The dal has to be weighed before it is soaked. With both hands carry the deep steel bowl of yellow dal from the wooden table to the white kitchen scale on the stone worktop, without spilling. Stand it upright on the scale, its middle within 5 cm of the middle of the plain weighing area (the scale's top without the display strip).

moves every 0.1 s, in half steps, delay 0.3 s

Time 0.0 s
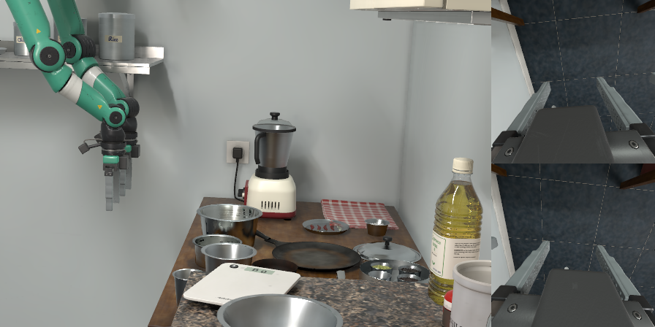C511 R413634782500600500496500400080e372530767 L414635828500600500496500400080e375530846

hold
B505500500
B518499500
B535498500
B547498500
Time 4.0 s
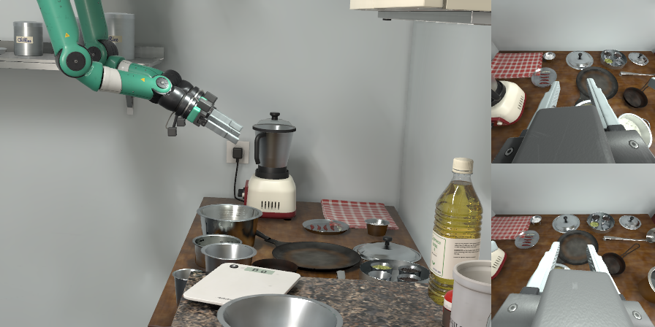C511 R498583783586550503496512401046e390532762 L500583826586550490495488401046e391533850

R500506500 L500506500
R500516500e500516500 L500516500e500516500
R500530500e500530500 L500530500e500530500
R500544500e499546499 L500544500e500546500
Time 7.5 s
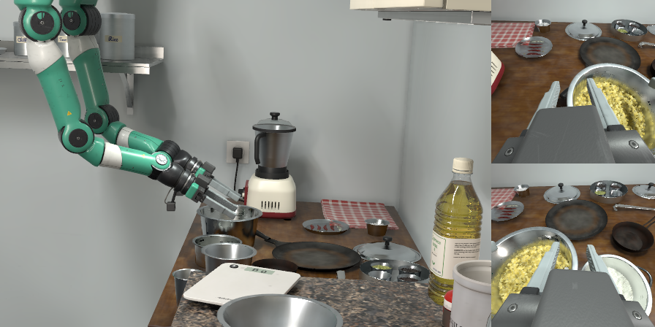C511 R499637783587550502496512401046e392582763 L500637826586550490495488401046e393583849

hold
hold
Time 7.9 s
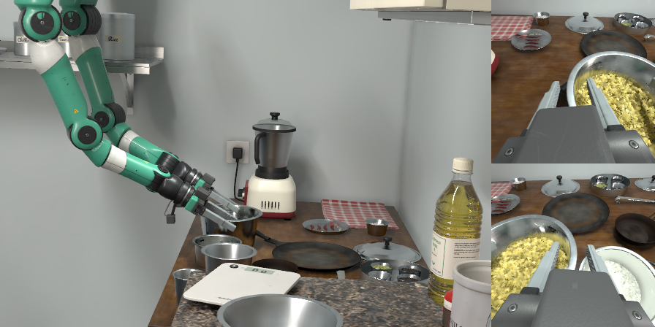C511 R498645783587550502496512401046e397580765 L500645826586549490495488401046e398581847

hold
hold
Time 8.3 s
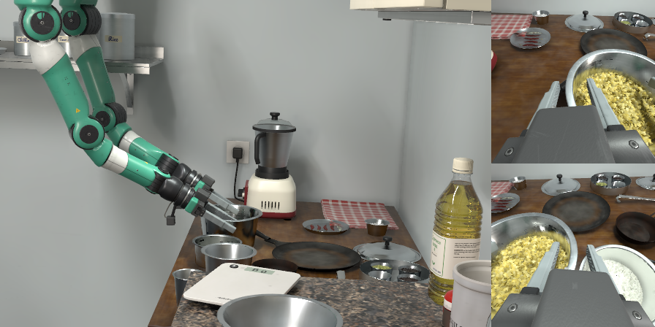C511 R498646783587550502496512401046e398579765 L500646825586550490495488401046e399581847

R500500500500500500460 L500500500500500500460
R500500500500500500460 L500500500500500500460
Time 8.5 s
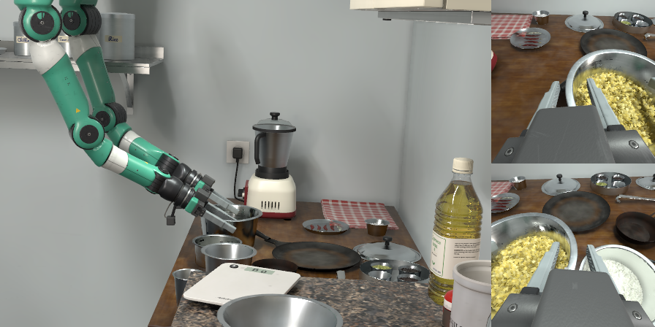C511 R498646783587550502496512401046e398579765 L500646825586550490495488401046e399581847

R500500500500500500460 L500500500500500500465
hold
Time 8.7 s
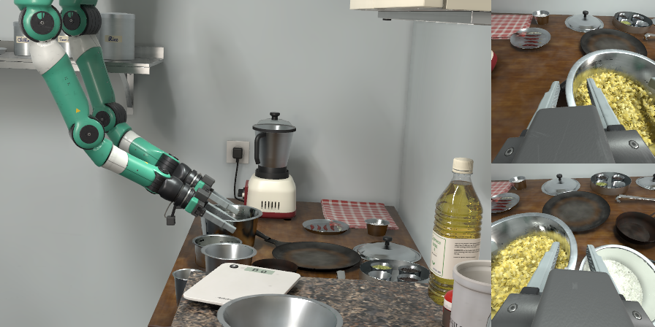C511 R498646783587550502496512401046e398579765 L500646825586550490495488401042e399581847

hold
R500494497 L500494500
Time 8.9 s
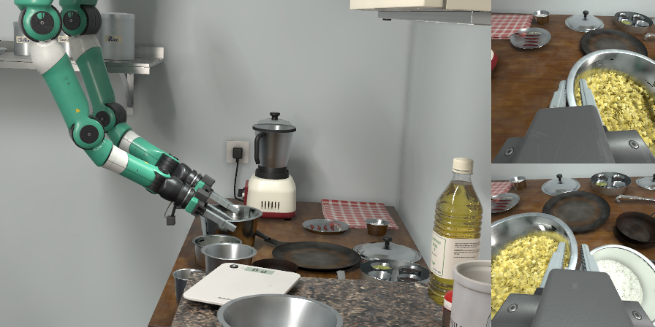C511 R498646783587550502496512401019e398579765 L500646825586550490495488401018e399581847

R500484497 L501484501
R503460497 L501460501
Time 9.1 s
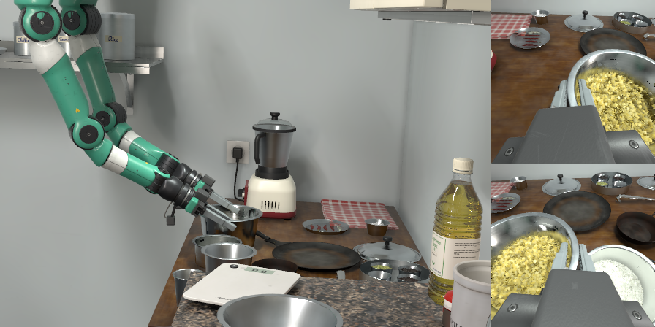C511 R498646783587550503496513401018e398579765 L500646825586550489495487401018e399581847

R507430498499502499500 L506430503
R513400498 L513400501
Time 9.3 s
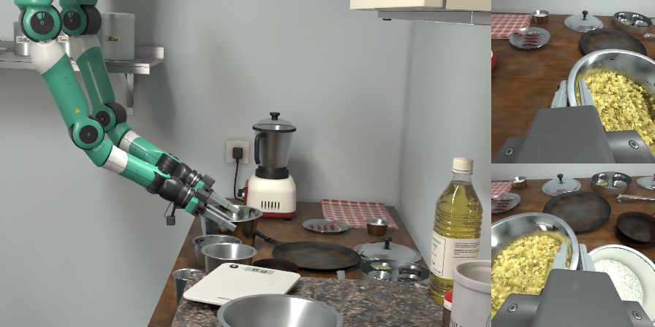C511 R498646783587550503496513401018e398579765 L500646825586550489495487401018e399581847

R517376493 L515376498
R526362491499502499500 L527362494
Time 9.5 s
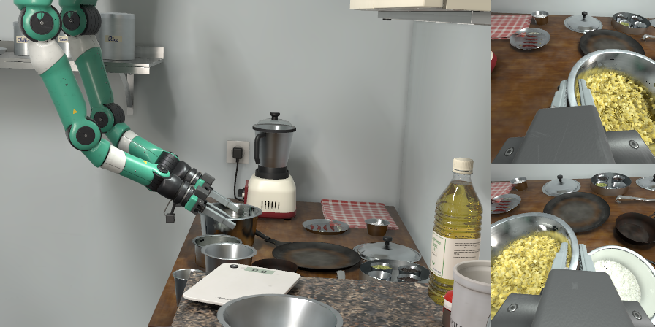C511 R498643783587550503496513401018e396580764 L500643825586550489495487401018e397581848

R539354489 L539354492
R555356487 L552354490
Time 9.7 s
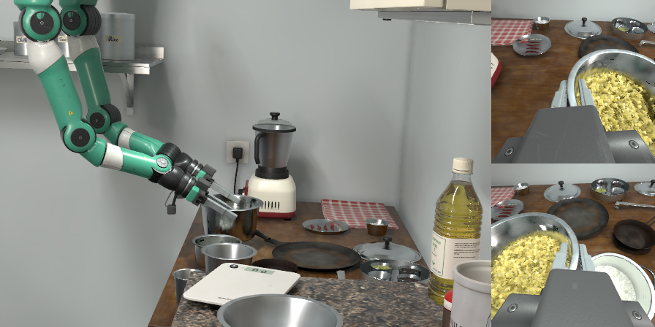C511 R499636783586550503496513401018e393581763 L501636825586550489495487401018e394582849

R570360485 L566360486
R581372481 L580372483
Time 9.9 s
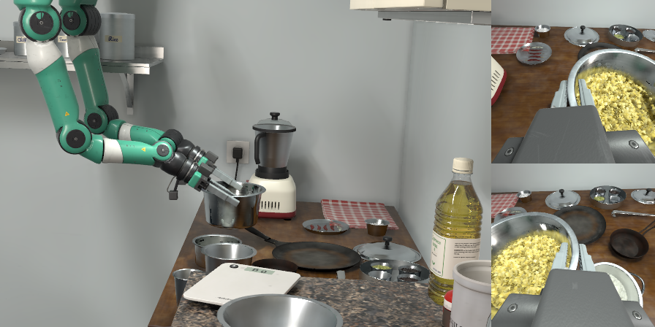C511 R501625782586551503496513401018e390582762 L502625825585551489495487401018e392583849

R589388478 L588388479
R582410480 L581410481
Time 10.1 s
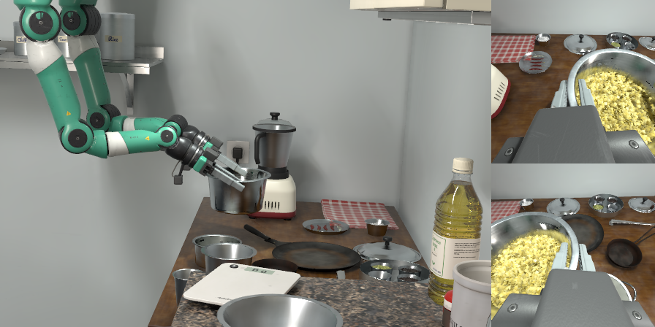C511 R504614781586551504497513401018e392582762 L506614824585551489495487401018e394582849

R567436485 L564436485
R545460489 L542462489
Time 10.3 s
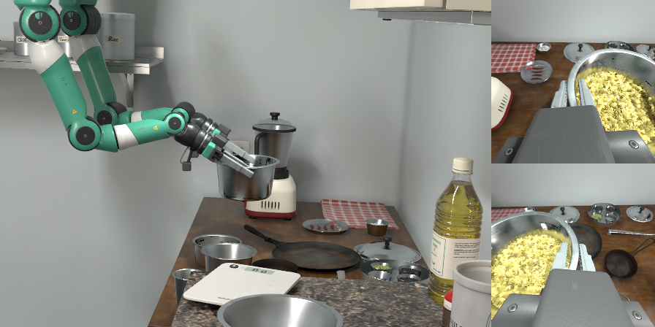C511 R511604780586551504497513401018e397580762 L512604822585551489495487401018e400580847

L521480495
hold
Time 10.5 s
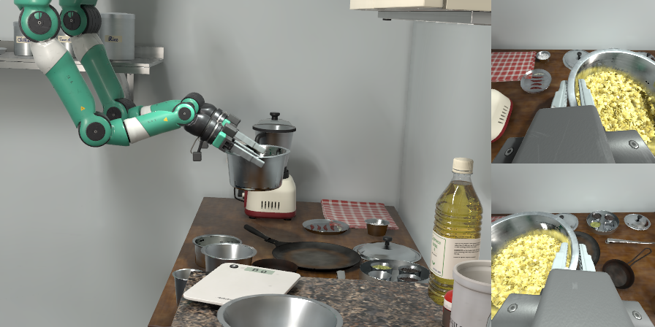C511 R516599779586550504497513401018e404577763 L518598821586550489495487401018e407577845

hold
hold
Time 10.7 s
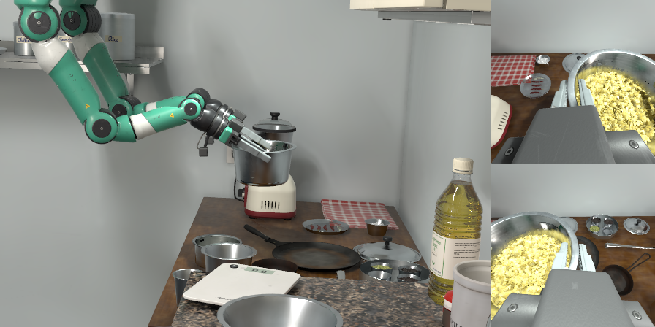C511 R521595777587550504497513401018e408575763 L522594820586550489495487401018e412575844

hold
hold
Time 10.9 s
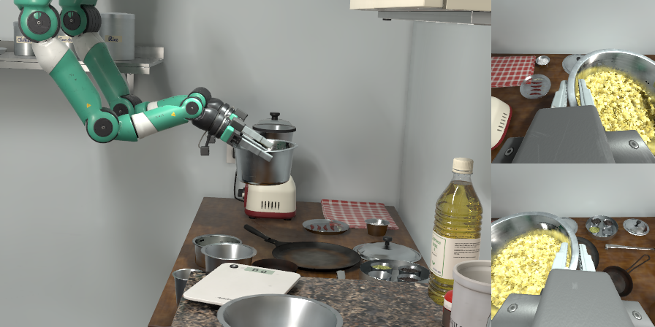C511 R521594777587550504497513401018e409574763 L523594820586550489495487401018e413574844

hold
B500498500
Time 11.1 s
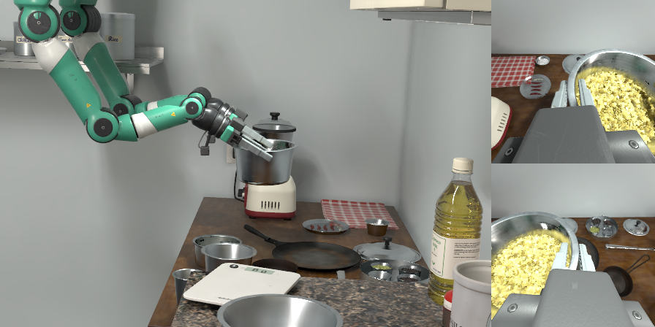C511 R521594777587550504497513401018e409574763 L523594820586550489495487401018e413574844

B500493500
L501498499 B499487500
B499479500
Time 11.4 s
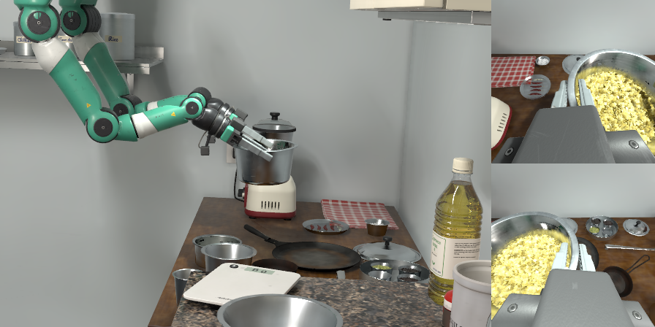C511 R521594777587550504497513401018e409574763 L523594820586550489495487401018e413574844

R500496497 B499473501
B499466501
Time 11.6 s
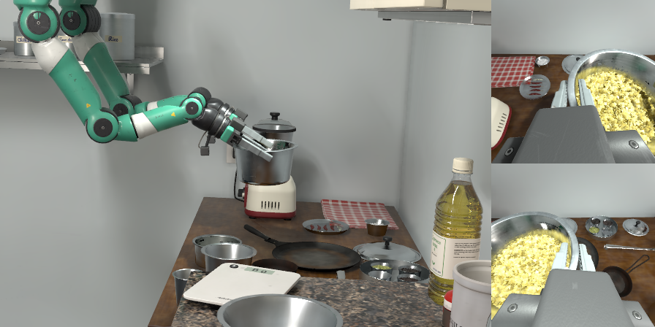C511 R521594776587550504497513401018e409574762 L523594819586550489495487401018e413574843

B499460501
R501496499 B499454500
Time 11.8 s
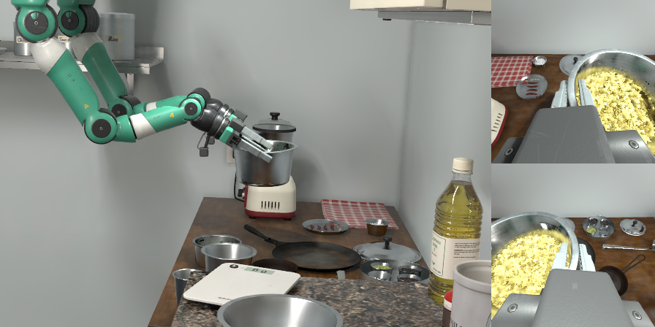C511 R521594772587550504497513401018e409574759 L522594814586550489495487401018e412574839

B499449500
B499444501
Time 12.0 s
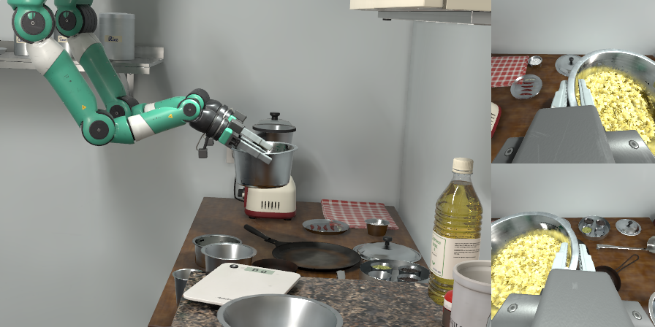C511 R520594765587550504497513401018e408574752 L522594807586550489495487401018e412574833

B498440501
B498435501
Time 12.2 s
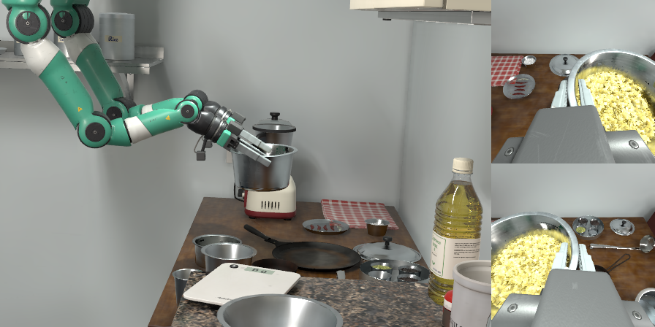C511 R520594755587550504497513401018e408574743 L521594798586550489495487401018e411574824

B498432501
B499428501
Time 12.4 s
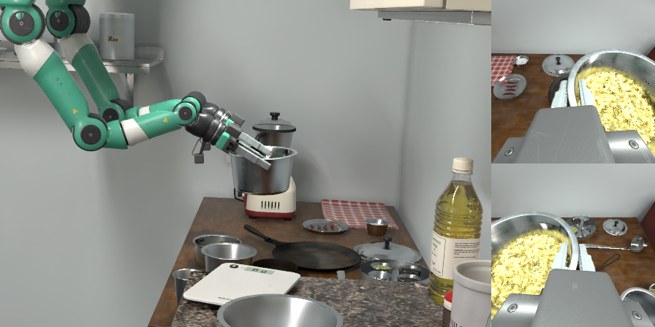C511 R519594747587550504497513401018e407574732 L521594790586550489495487401018e410574813

B498425501
B498423501
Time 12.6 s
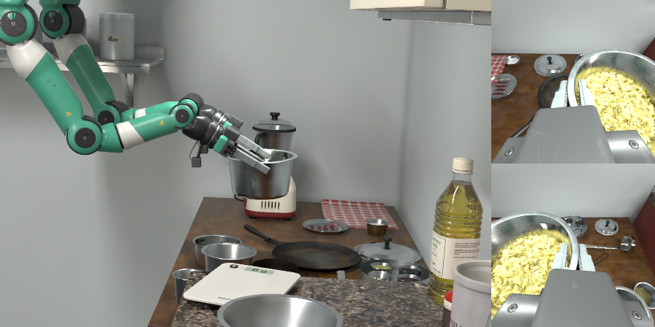C511 R518594731587550504497513401018e406574720 L520594774586550489495487401018e409574800

B498422501
B498421501
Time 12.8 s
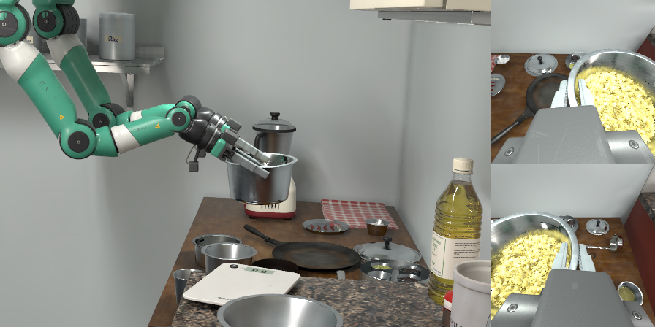C511 R517594717587550504497513401018e405574706 L519594759586550489495487401018e408574786

B498420501
B498420501
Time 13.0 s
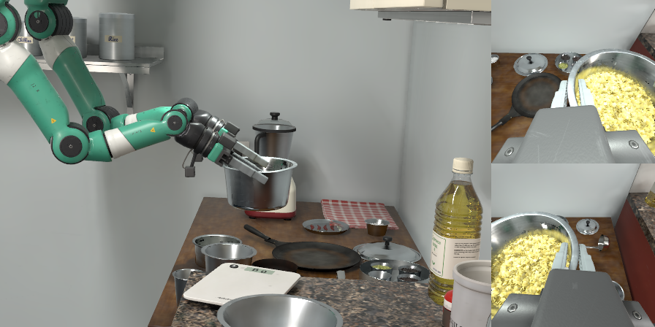C511 R516594701587550504497513401018e404574690 L518594744586550489496486401018e407574771

B498421501
B498423501
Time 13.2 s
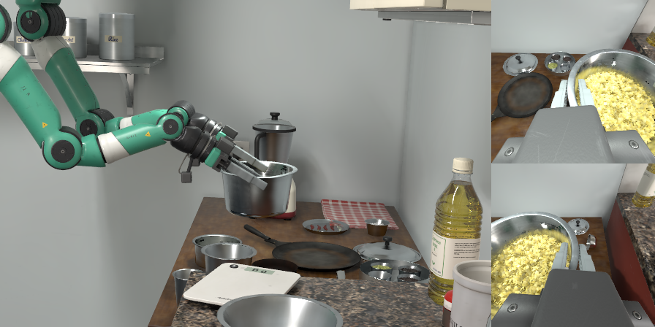C511 R515594686587550504497513401018e404574674 L517594728586550490496487401018e406574755

B498425502
B498427501
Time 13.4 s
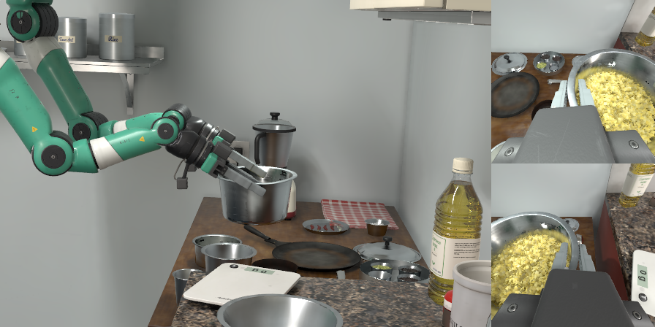C511 R514594669587550504498513401018e403574658 L516594712586550490496486401018e405574739

B498430501
B499433501
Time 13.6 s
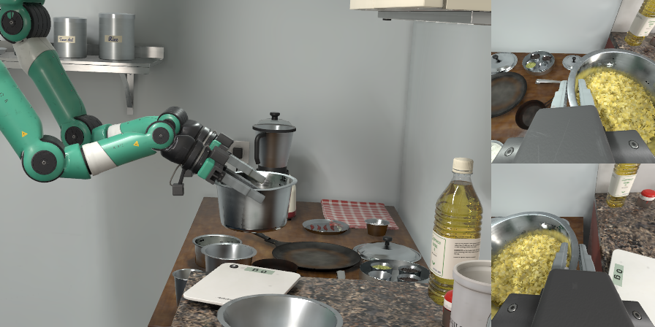C511 R513594654587550505498513401018e402574643 L515594697586550490496487401018e404574723

B499438501
B499442501
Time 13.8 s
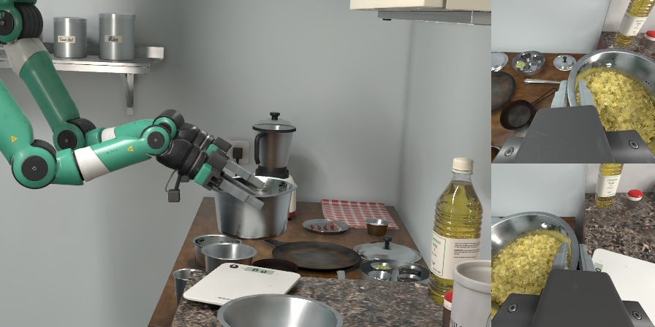C511 R513594640587550505498513401018e401574628 L514594683586550490496487401018e403574709

B498447501
B498452501
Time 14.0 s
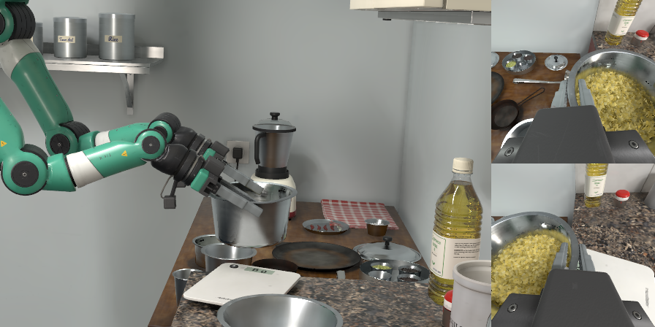C511 R512594627587550505498513401018e400574614 L513594670586550490496487401018e403574695

B499458500
B499465500
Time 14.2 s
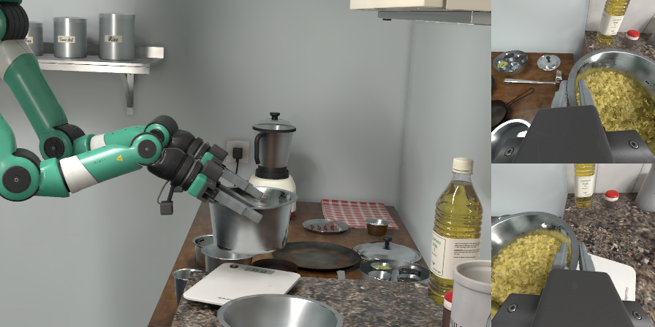C511 R511594616587550505498513401018e400574603 L513594658586550490497487401018e402574683

B499471500
B499477501
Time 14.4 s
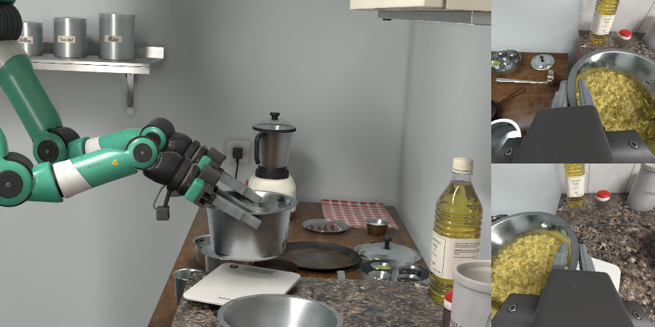C511 R511594606587550505498513401018e399574593 L512594649586550490497486401018e401574673

B500483501
B500490500
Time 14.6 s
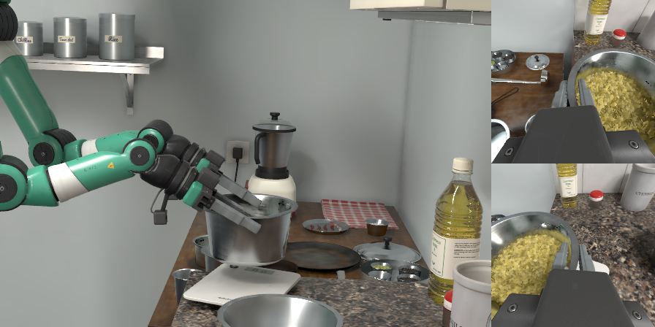C511 R511594599587550505498513401018e399574585 L512594642586549490497486401018e401574666

hold
hold
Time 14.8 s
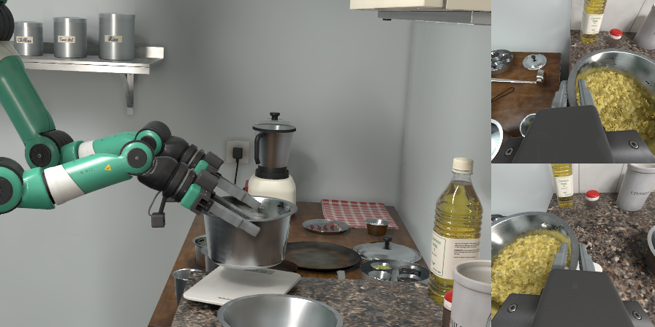C511 R510594595587550505499513401018e398574580 L511594638586550490497487401018e400574661

hold
hold
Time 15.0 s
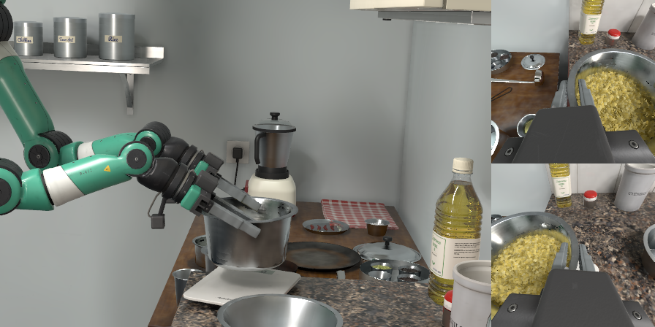C511 R510594594587550505499513401018e398574578 L511594636586549490497487401018e400574658

hold
R500500494500500500500 L500498494500500500500
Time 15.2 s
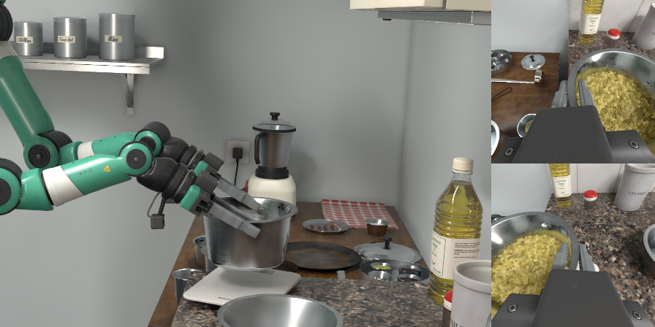C511 R510594594587550505498513401018e398574578 L511594637586550490497487401018e400574658

R498502487 L498500487
R497506473 L497506473
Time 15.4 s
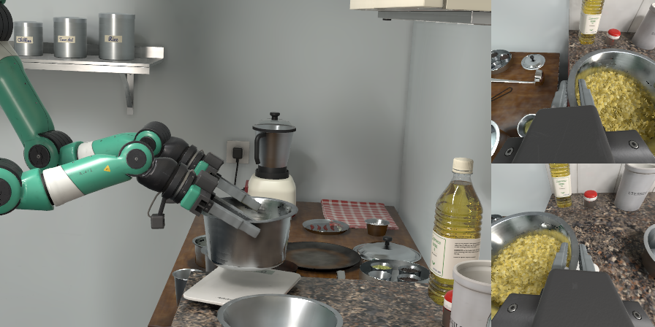C511 R510594594587550505498513401018e398574578 L511594636586550490497487401018e400574658

R495512463 L495510463
R496518459 L495516458
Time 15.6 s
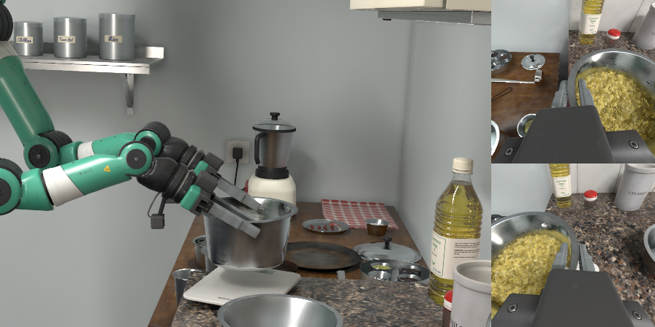C511 R510594594586550505499513401018e398574578 L511594636586550490497486401018e400574658

R496522459 L495520458
R495526463 L495522463
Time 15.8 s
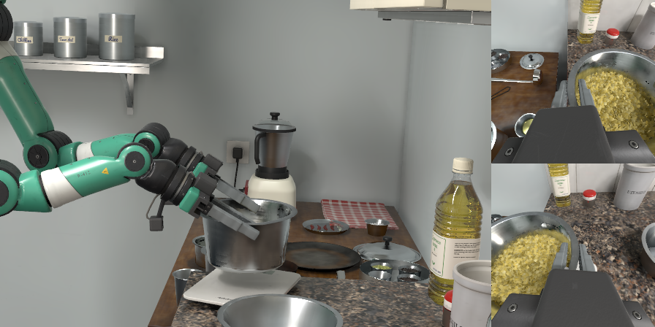C511 R510594592586550506499514401018e398574577 L511594635586550490497486401018e400574658

R497526470 L495524469
R497526479 L496524478
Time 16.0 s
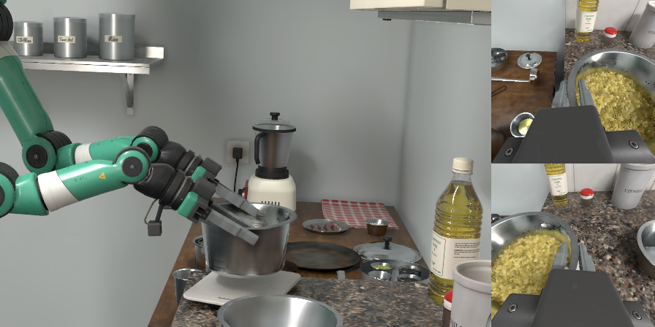C511 R509596588587550506499514401018e397575575 L510596631586550490497486401018e400574656

R499526486 L498524485
R500522492 L498520490
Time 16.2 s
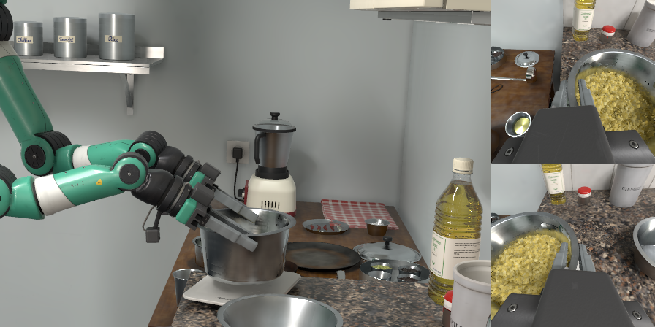C511 R509598585587550506499514401018e396576574 L510598628586550490497486401018e400574655

R500520494 L500518494
R500512497 L501510496
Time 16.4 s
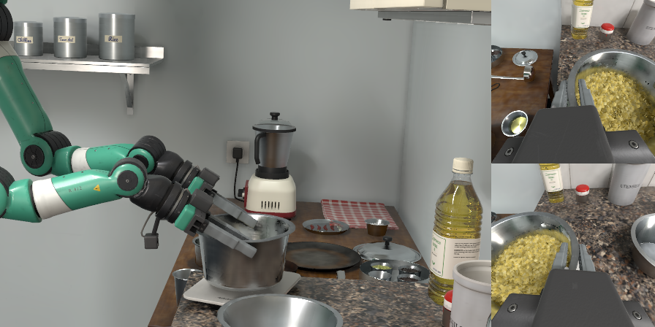C511 R509600584587550506499514401018e395576573 L510600626586549490497486401018e400574654

R501508499 L501506499
hold
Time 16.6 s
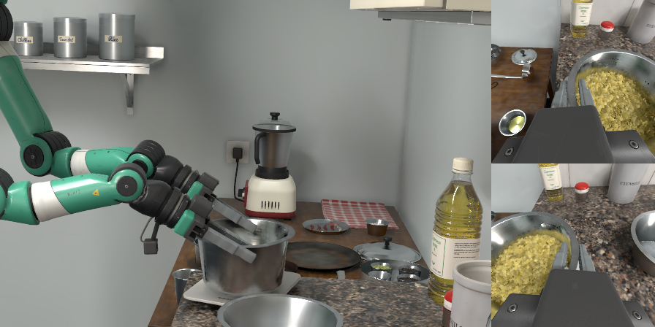C511 R508603583587550506499514401018e395576573 L509602625586550490497486401017e400574654

hold
L499502499
